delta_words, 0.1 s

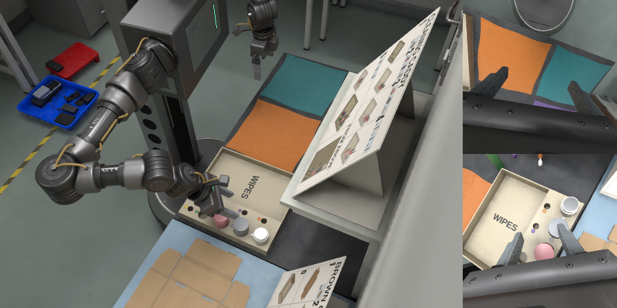R -89 1130 671, 57 82 12, 21 0 -98, 63. L 26 1039 1145, 0 100 0, 39 0 92, 110. Base. Camera 1253, -6 80 60, 100 8 0

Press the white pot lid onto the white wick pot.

R right 47 away 4 cw 1 tipright 2 L right 1 B500500500
